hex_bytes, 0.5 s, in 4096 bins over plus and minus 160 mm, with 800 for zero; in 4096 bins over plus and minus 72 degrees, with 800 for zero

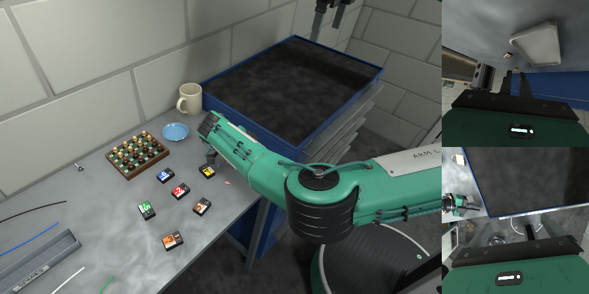R 298 303 746, 0 100 0, 70 0 72, 110. L 149 620 550, 75 66 8, -10 0 100, 16. Camera 1545, 2 72 69, 100 -3 0

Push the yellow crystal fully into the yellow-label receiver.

8008008008008008000008287FE8107F86F9804DA1
